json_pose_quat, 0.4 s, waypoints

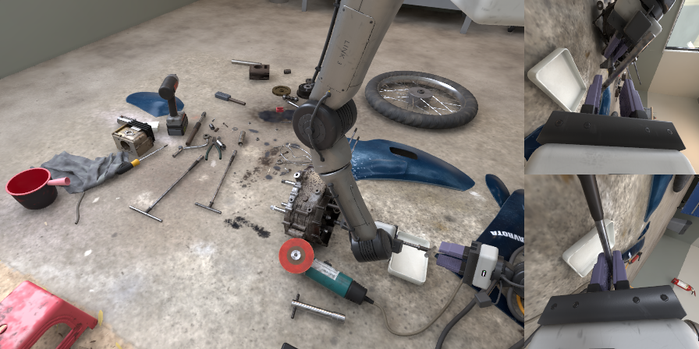R -23 -76 121, -63 49 -60, -64 10 76, 8. L 33 43 155, -43 -87 -26, -31 -13 94, 30. Base. Camera 541 -349 839, -73 -11 -68, -16 99 0
{"right": {"position": [-0.023, -0.076, 0.121], "rotation": [0.131, 0.518, -0.729, -0.428], "gripper": 0.008}, "left": {"position": [0.033, 0.043, 0.155], "rotation": [0.606, 0.747, -0.264, -0.072], "gripper": 0.030}, "base": [0.000, 0.000, 0.000]}

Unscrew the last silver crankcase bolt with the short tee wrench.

{"right": {"rotation": [0.130, 0.517, -0.729, -0.429], "gripper": 0.000}, "left": {"position": [0.019, 0.015, 0.148], "rotation": [0.607, 0.671, -0.421, 0.063], "gripper": 0.000}}
